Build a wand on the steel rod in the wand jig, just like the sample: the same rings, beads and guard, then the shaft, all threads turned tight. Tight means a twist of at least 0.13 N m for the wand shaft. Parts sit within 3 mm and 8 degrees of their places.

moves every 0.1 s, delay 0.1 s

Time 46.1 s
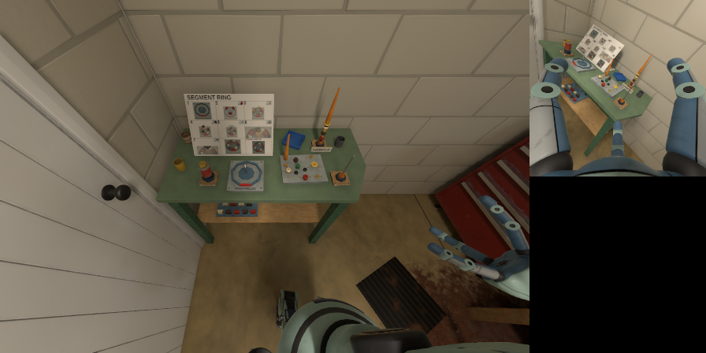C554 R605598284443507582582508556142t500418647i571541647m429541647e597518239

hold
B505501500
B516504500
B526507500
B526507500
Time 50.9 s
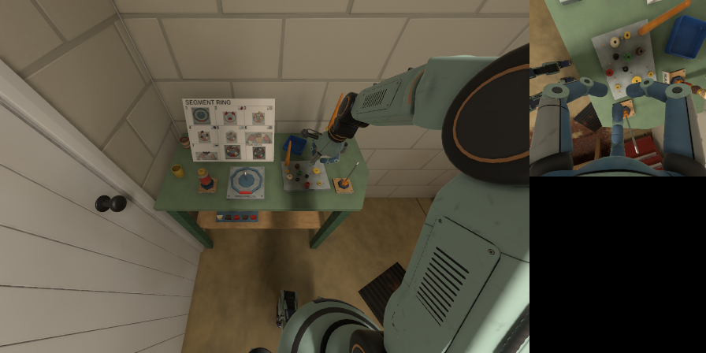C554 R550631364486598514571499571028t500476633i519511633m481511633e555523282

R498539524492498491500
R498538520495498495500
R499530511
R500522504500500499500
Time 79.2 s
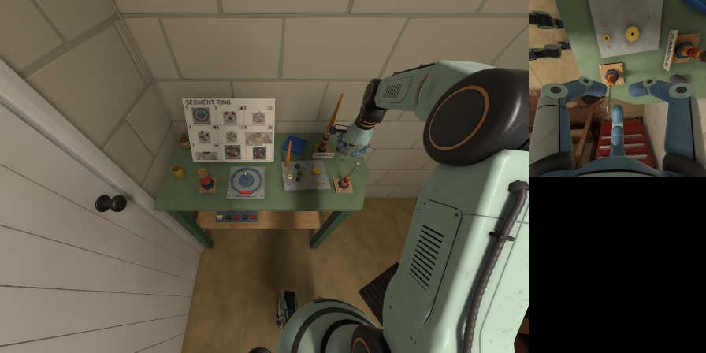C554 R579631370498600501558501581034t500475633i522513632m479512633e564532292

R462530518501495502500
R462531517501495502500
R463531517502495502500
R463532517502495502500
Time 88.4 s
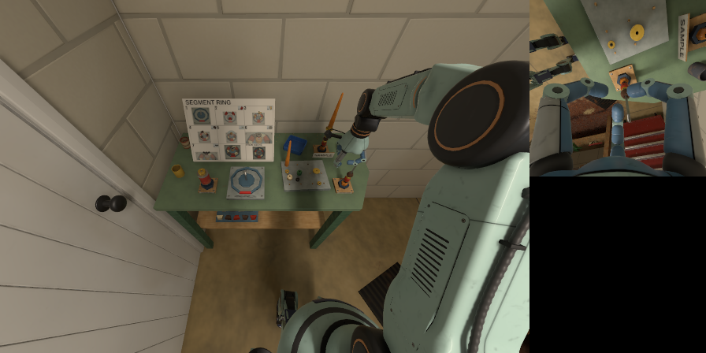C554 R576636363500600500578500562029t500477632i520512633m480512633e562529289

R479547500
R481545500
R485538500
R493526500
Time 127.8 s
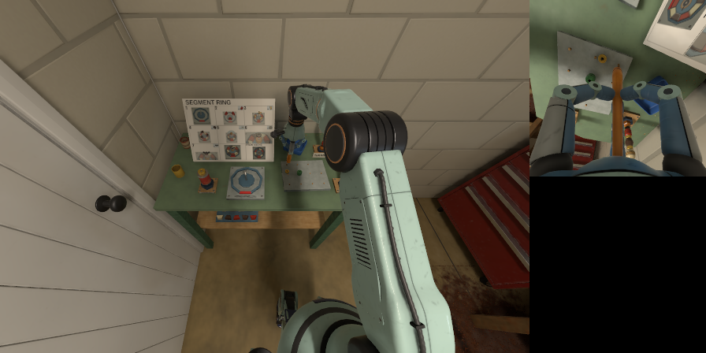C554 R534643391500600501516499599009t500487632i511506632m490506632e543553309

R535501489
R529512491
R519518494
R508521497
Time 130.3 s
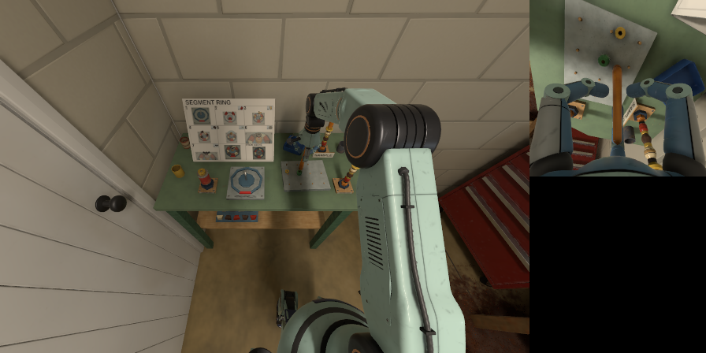C554 R546648387500600500516500599028t500478633i519511632m481511633e549549307

R500463500499500500500
R500464500
R500469500
hold
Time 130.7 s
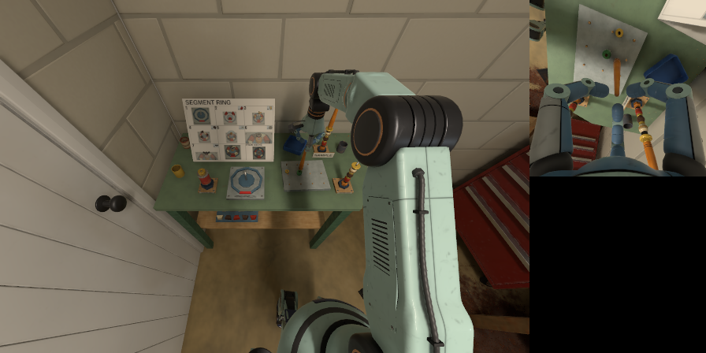C554 R546631387500600500516500599028t500478633i519511632m481511633e549544303

R501500500
R501504501
hold
hold
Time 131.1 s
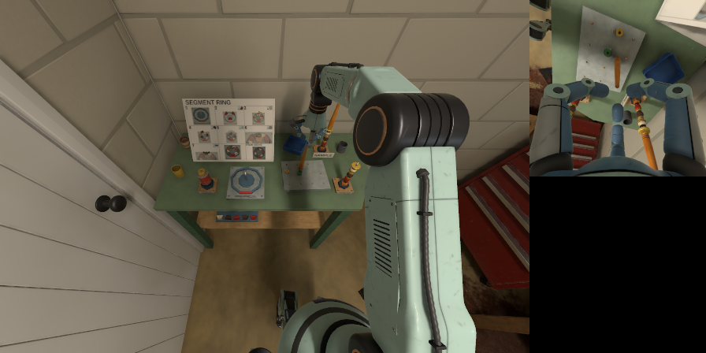C554 R547628387500600500516500599028t500478633i519511632m481511633e549543303

hold
R500507500
R500516499
R500526499
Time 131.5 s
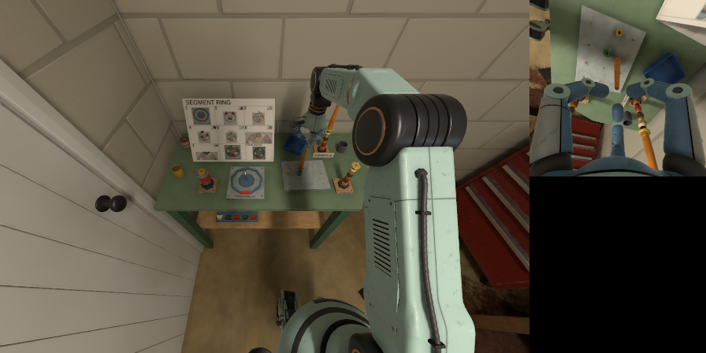C554 R547631387500600500516500599028t500478633i519511632m481511633e549544303

R500534499
R500537500
R500537500
R500530500
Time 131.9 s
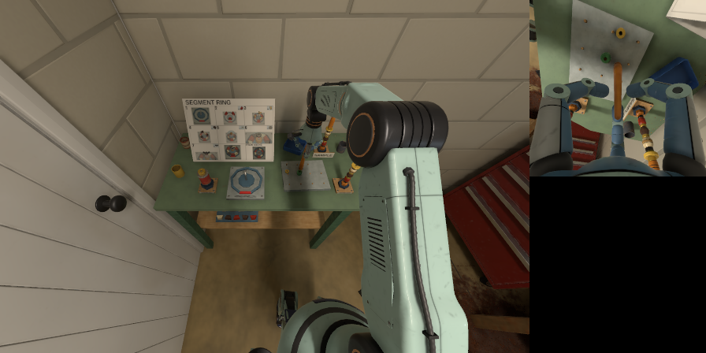C554 R547645386500600499516501599028t500478633i519511632m481511633e549548306

R500520499
R500509500
R500503500
hold
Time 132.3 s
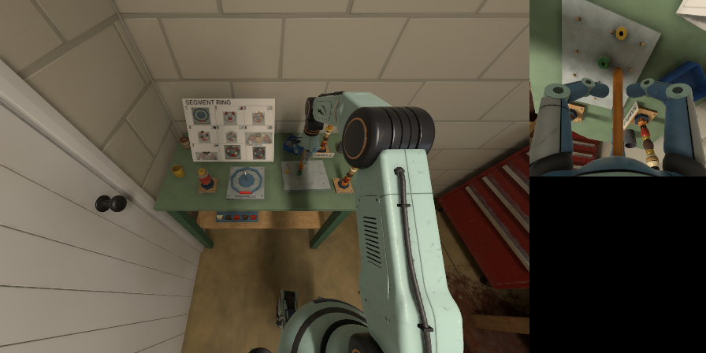C554 R547653386500600500516500599028t500478633i519511632m481511633e549552308

hold
Rt500506500i496498500m505497500
hold
Ri496497500
Rt500504500i496497500m505497500
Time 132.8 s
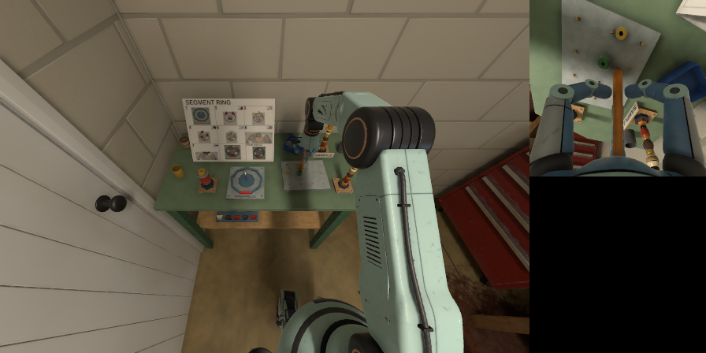C554 R547653386500600500516500599019t500483633i516509633m485509633e549552308

Rt500503500i496497500m505497500
Rt500504500i496498500m505497500
Rt500504500i495498500m505497500
Rt500501499i498499498m502499498
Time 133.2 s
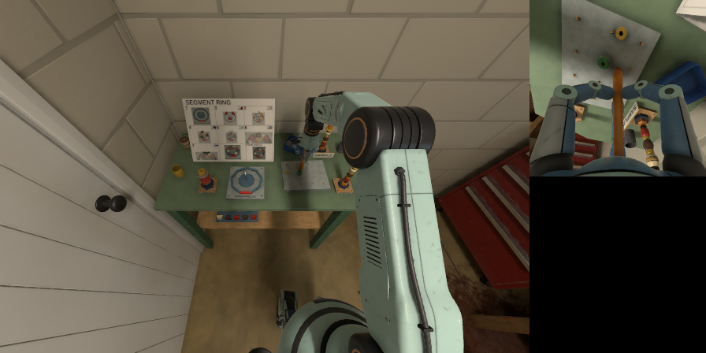C554 R547653386500600500516500599011t500486633i512507633m489506633e549552308

Rt500504496i493496494m507496494
Rt500507494i489494491m511494490
R500499500t500508494i488493491m512493490
R500493500
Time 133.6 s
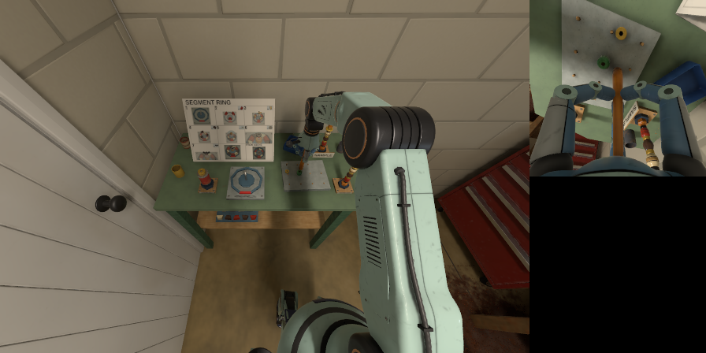C554 R547653386500600500516500599009t500487632i511506632m490506632e549552308

R500486500
R500478500
R500476500
R502493500
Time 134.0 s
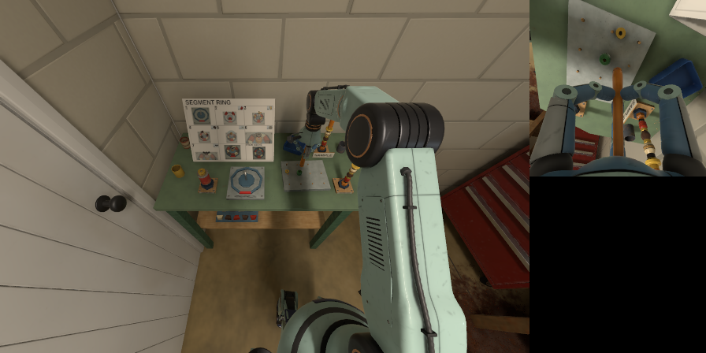C554 R547644386500600500516500599009t500487632i511506632m490506632e549548306

R503511501
R502519501
R501519500
R500514500
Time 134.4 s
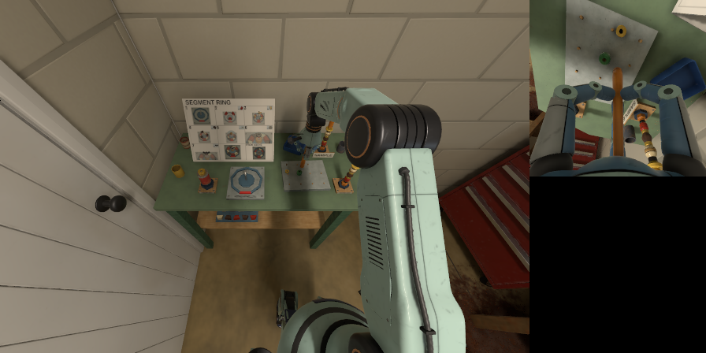C554 R547651387500600500516500599009t500487632i511506632m490506632e550551308

R500510500
R500505500
hold
R500501500
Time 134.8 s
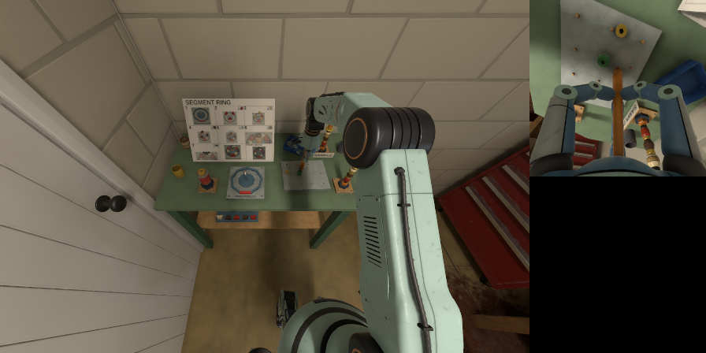C554 R547653387500600500516500599009t500487632i511506632m490506632e550552309

hold
Rt500506497i491495494m509495494
Rt500502499i497498498m503498498
Rt500499500i501500500m499500500
Rt500497500i503502500m497502500
Rt500495500i504503500m496503500
Rt500491501i507505500m491505500
Rt500493501i506503501m493504501
Rt500496501i504502501
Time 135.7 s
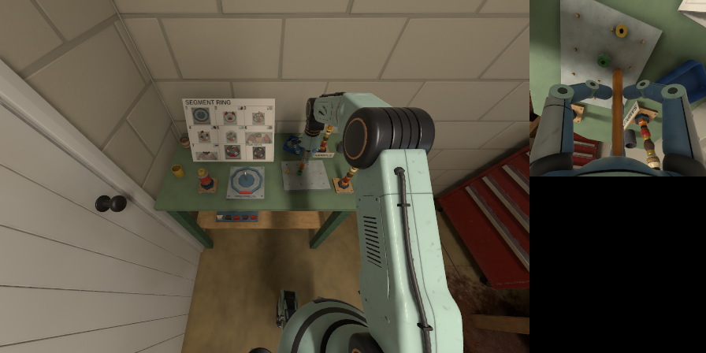C554 R547653387500600500516500599019t500482632i515509632m486508632e550552309

hold
hold
R500499500
R500494500
R500486500
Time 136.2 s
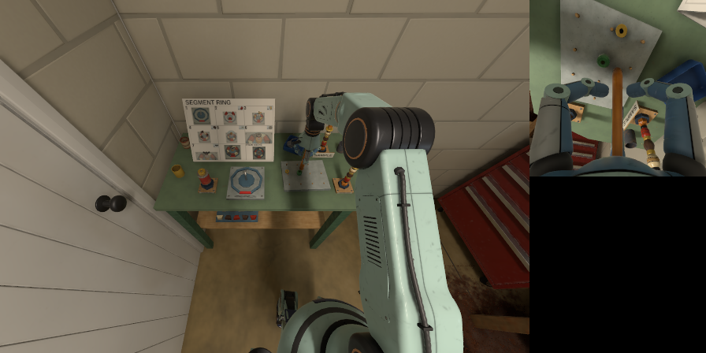C554 R547653387500600500516500599028t500478633i519511633m481511633e550552308

R500476500
R500470500
R500464500
R500464499
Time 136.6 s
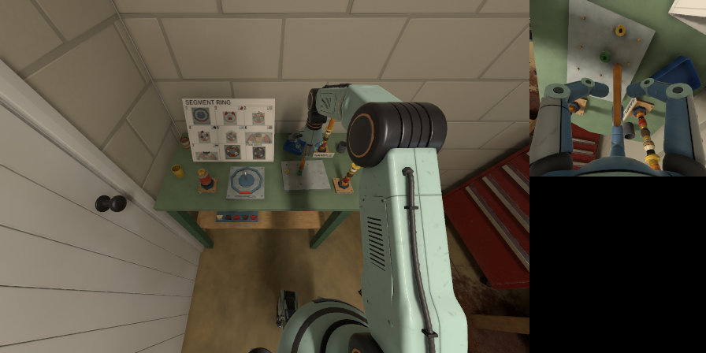C554 R548643387500600500516500599028t500478633i519511633m481511633e550548306

R499464500
R499470500
hold
R500499500
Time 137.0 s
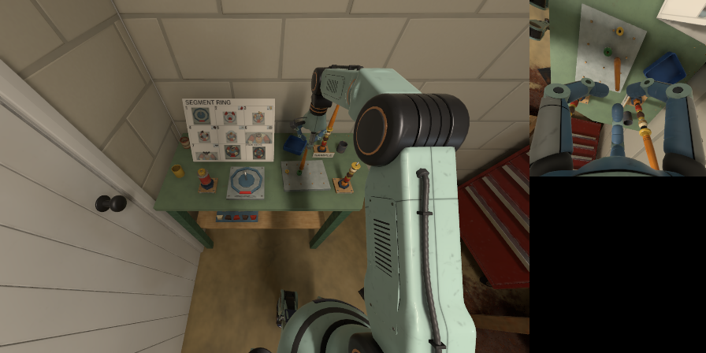C554 R547628387500600500516500599028t500478633i519511633m481511633e550543303

R500504500
hold
hold
hold
R500508500
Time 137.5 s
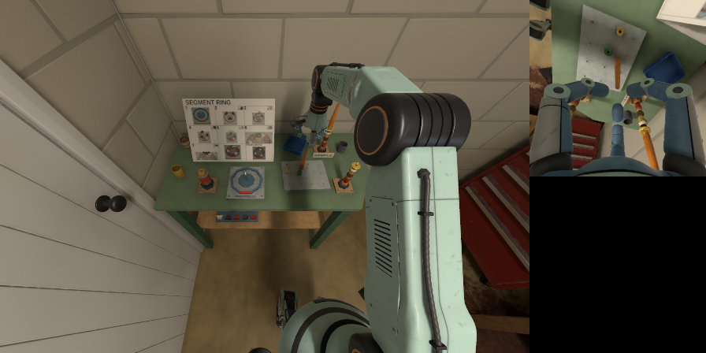C554 R547628386500600500516500599028t500478633i519511633m481511633e550543303

R501516500
R501526500
R500533501
R500537501
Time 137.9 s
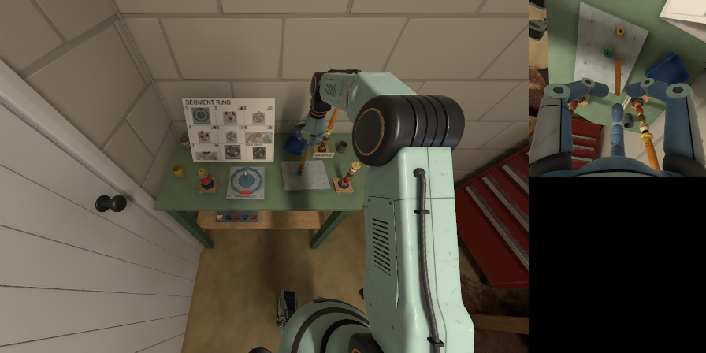C554 R547637387500600500516501599028t500478633i519511633m481511633e550547305

R500537500
R500530500
R500519500
R500509499
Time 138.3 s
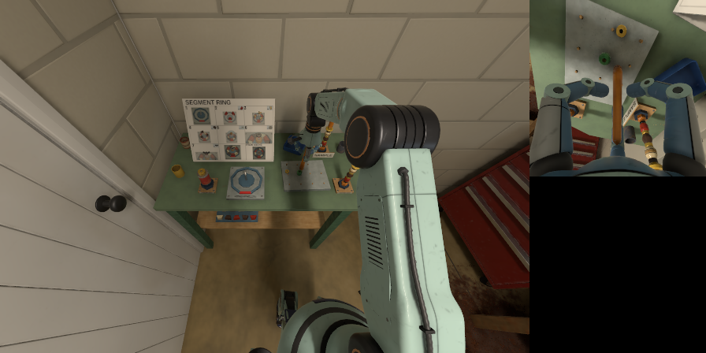C554 R547650387500600499516501599028t500478633i519511633m481511633e550551308

R500503499
hold
hold
Rt500506500i496498500m505497500
hold
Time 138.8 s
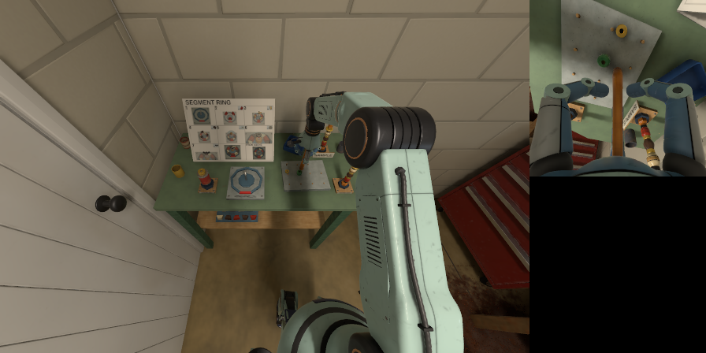C554 R547653387500600500516500599028t500478633i519511633m481511633e550552308

Ri495498500
Rt500504500i495497500m505497500
Rt500504500i496497500m505497500
Rt500504500i496497500m505497500
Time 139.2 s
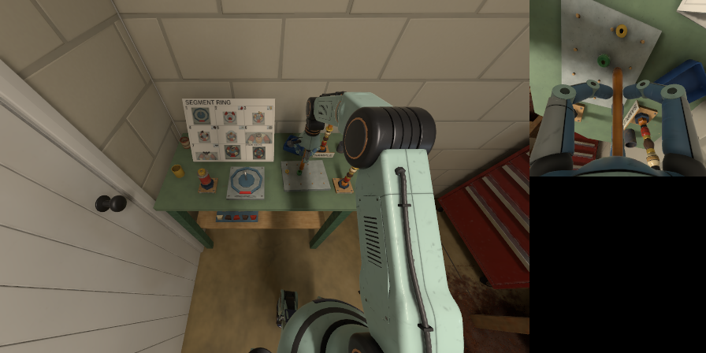C554 R547653387500600500516500599015t500484633i514508633m487508633e550552308

Rt500505500i495497500m505497500
Rt500501498i497499498m503498498
Rt500504496i493496494m507496494
Rt500508493i489493490m512493489
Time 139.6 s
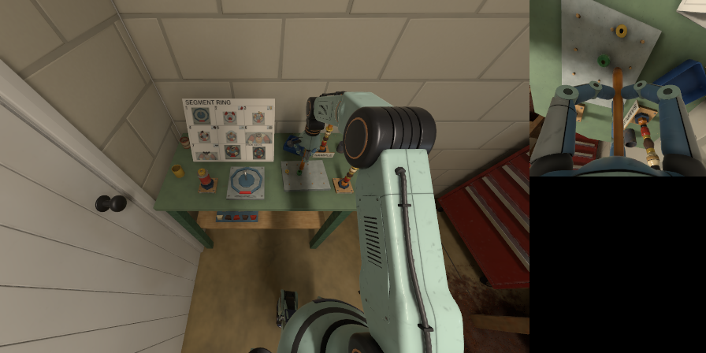C554 R547653387500600500516500599010t500486633i512507633m489506634e550552308

R500497500i488493490
R500489500
R500482500
R500476500
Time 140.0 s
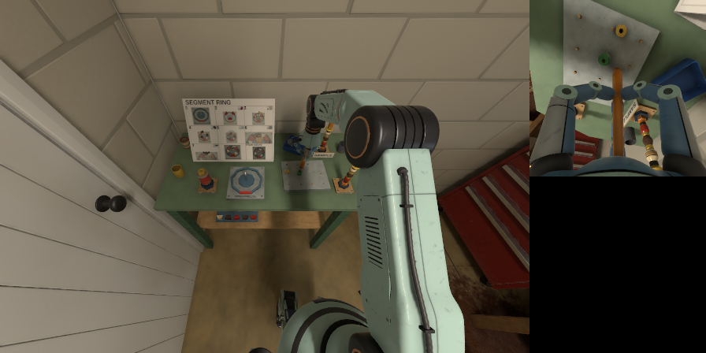C554 R547650387500600500516500599009t500487632i511506632m490506632e550551308

R500483500
R500502499
R500516500
R500520500
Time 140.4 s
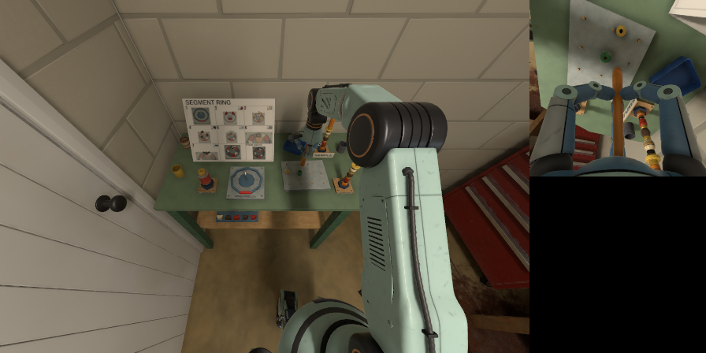C554 R547646387500600500516500599009t500487632i511506632m490506632e550549307

R500517500
R500512500
R500507500
hold
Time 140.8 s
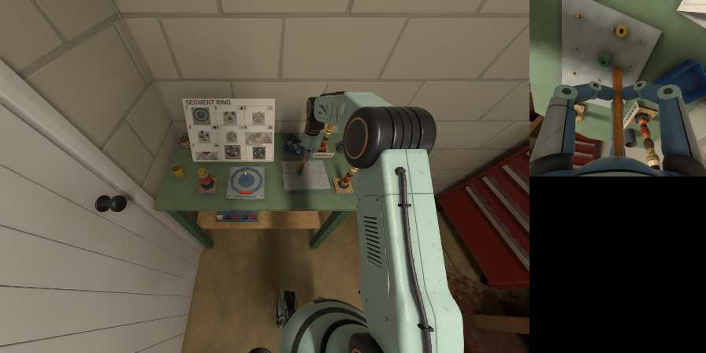C554 R547653386500600500516500599009t500487632i511506632m490506632e550552308

hold
Rt500506496i491495494m509495494
Rt500502499i497498498m503498498
Rt500499500i501500500m499500500
Rt500497500i503502500m497502500
Rt500495500i504503500m496503500
Rt500491501i508505500m491506500
Rt500493500i506504500m493504500
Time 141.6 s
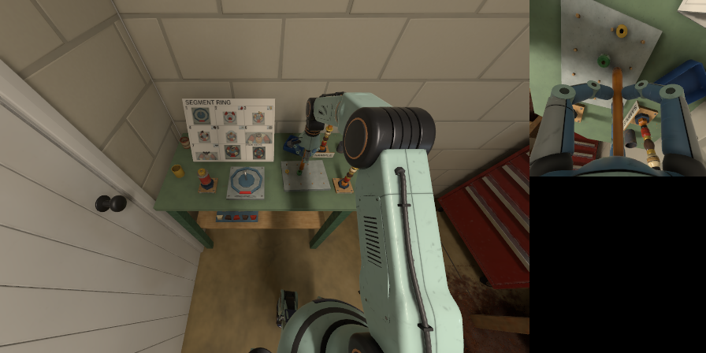C554 R547653386500600500516500599016t500483632i514508632m487508632e550552309

Rt500497500
Ri501501500
hold
R500499500
R500494500
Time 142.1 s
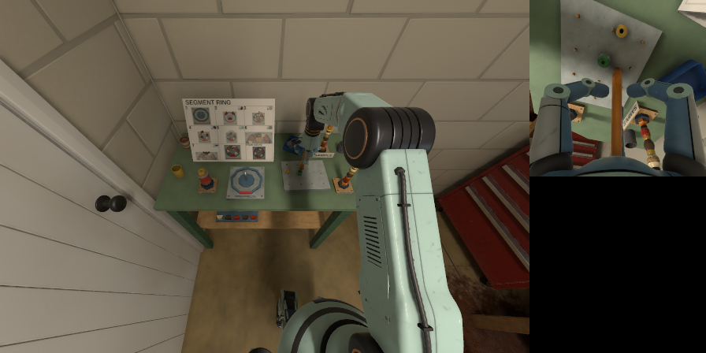C554 R547653386500600500516500599028t500478632i519511632m481511632e550552309

R500487500
R500477500
R500469500
R500464500
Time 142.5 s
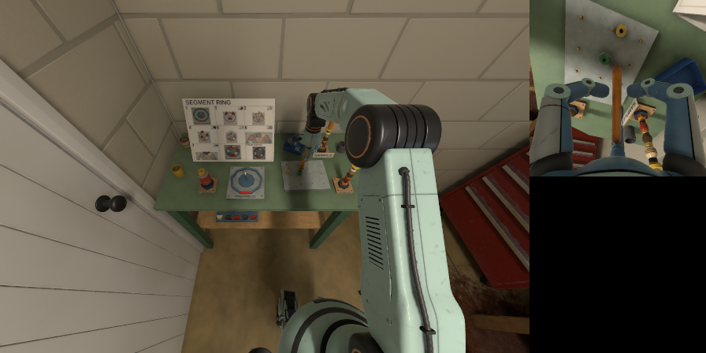C554 R547645387500600500516500599028t500478632i519511632m481511632e550548306

R500464499
R500465500
R499469500
hold
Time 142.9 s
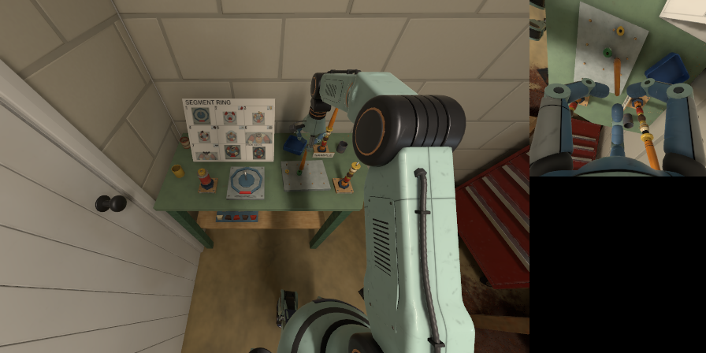C554 R547632386500600500516500599028t500478632i519511632m481511632e550544303

R500500500
R500505500
hold
R500500500
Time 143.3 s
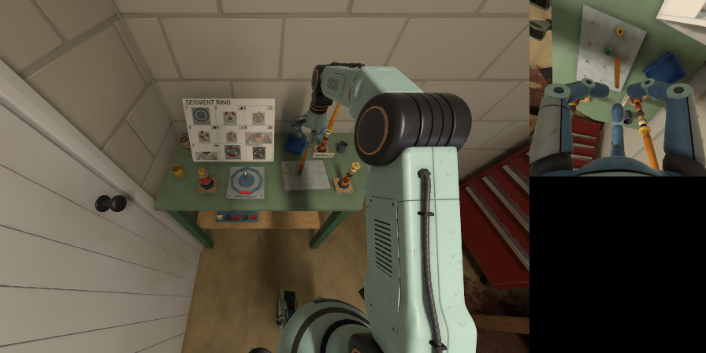C554 R547628386500600500516500599028t500478632i519511632m481511632e550543302

hold
R500501500
R500508500
R501516500
R501526500
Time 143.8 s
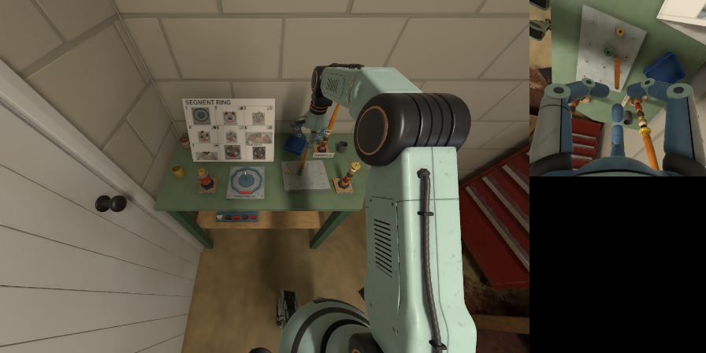C554 R547630386500600500516500599028t500478632i519511632m481511632e550543303

R500533500
R500537500501500499500
R500536500
R500530500
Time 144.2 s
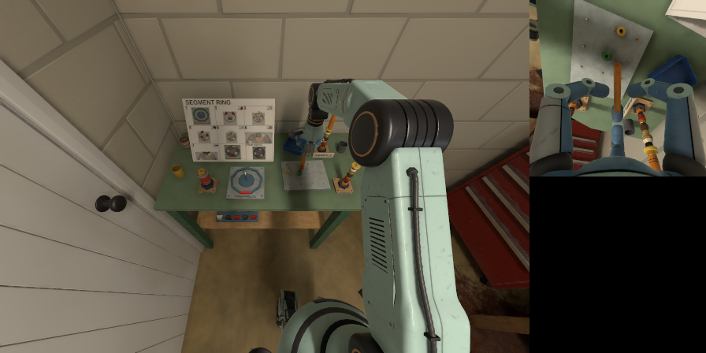C554 R547643386501600500516500599028t500478632i519511632m481511632e550548306

R500519500
R500510500
hold
hold
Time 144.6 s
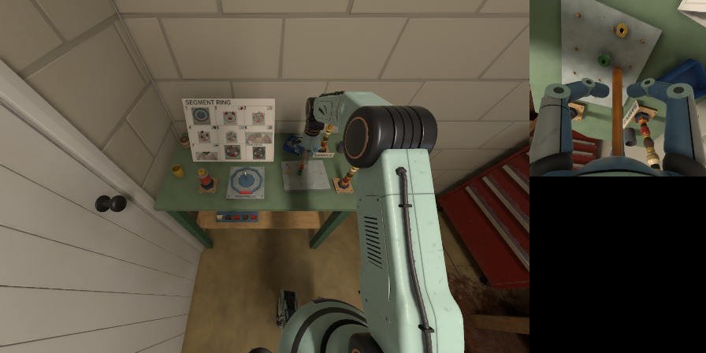C554 R547653386501600500516499599028t500478632i519511632m481511632e549551308

hold
Rt500505500i496498500m504498500
hold
Rt500505500m504498500
Rt500504500i496498500m504498500
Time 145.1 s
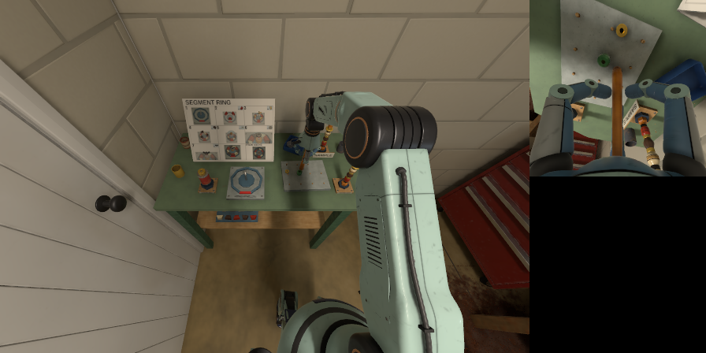C554 R547653386501600501516499599021t500482632i516510632m483509632e549551308

Rt500503500i496498500m504498500
Rt500503500i496497500m504498500
Rt500504500i496497500m504498500
Rt500504500i496497500m504497500
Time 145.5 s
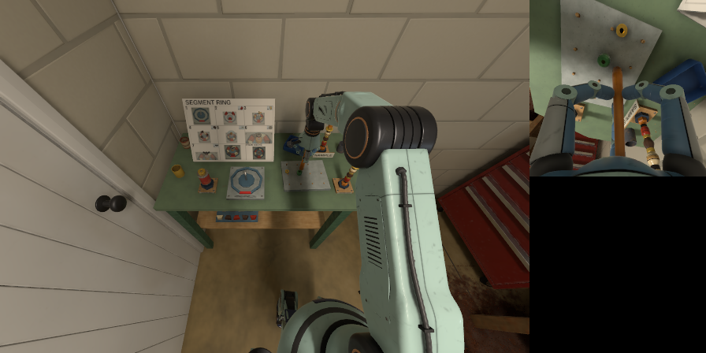C554 R547653386501600501516499599012t500486633i513508632m488507633e549551308

Rt500500499i500499500m501500500
Rt500502497i495497496m505497496
Rt500506495i491495492m509495492
Rt500509494i488493490m512493490
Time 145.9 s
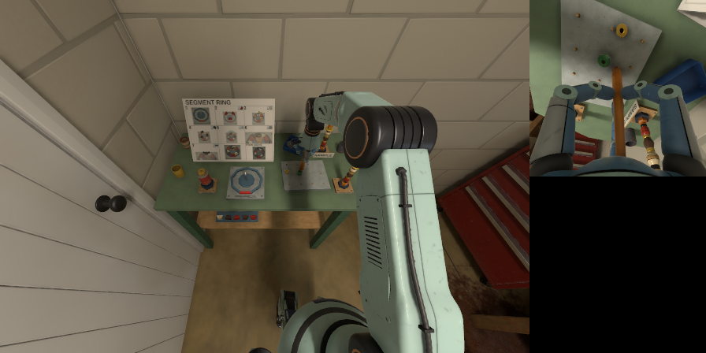C554 R547653386501600500516499599009t500487632i511506632m489506632e549551308

R500496500i489494492m511494492
R500489500
R500482500t500505497i492496495m507496495
R500476500
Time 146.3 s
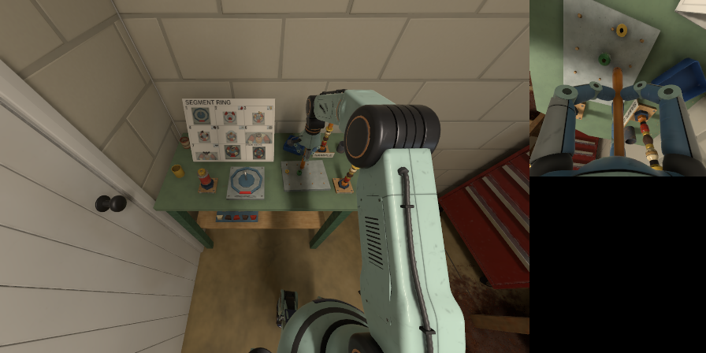C554 R547650386501600500516499599009t500488632i511507632m489506632e549550307

R500483500
R500502501
R501516501
R501520501
